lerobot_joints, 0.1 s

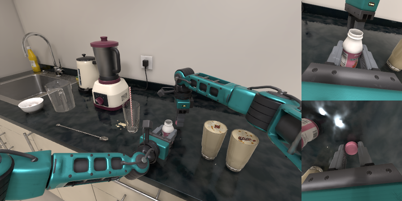R joints 77 37 -74 52 -103 90 -54, 590 -342 948, 0 0 -100, 92 -38 0, 32. L joints 77 -8 -117 69 -33 -34 -51, 525 -250 968, 61 -78 -14, -79 -62 0, 44. Torso joints 242. Camera 126 -32 1344, 83 -31 -47, -35 -94 0
{"right_j1.pos": 77.3, "right_j2.pos": 36.8, "right_j3.pos": -73.7, "right_j4.pos": 52.1, "right_j5.pos": -103.4, "right_j6.pos": 90.4, "right_j7.pos": -53.8, "right_grip.pos": 34, "left_j1.pos": 77.1, "left_j2.pos": -7.9, "left_j3.pos": -116.7, "left_j4.pos": 69.5, "left_j5.pos": -33.4, "left_j6.pos": -34.1, "left_j7.pos": -51.2, "left_grip.pos": 47, "t1.pos": 241.7}

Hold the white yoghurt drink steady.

{"right_j1.pos": 75.5, "right_j2.pos": 36.4, "right_j3.pos": -74.0, "right_j4.pos": 51.1, "right_j5.pos": -103.7, "right_j6.pos": 88.2, "right_j7.pos": -54.3, "right_grip.pos": 24, "left_j1.pos": 77.1, "left_j2.pos": -7.9, "left_j3.pos": -116.7, "left_j4.pos": 69.5, "left_j5.pos": -33.5, "left_j6.pos": -34.1, "left_j7.pos": -51.2, "left_grip.pos": 36, "t1.pos": 241.7}
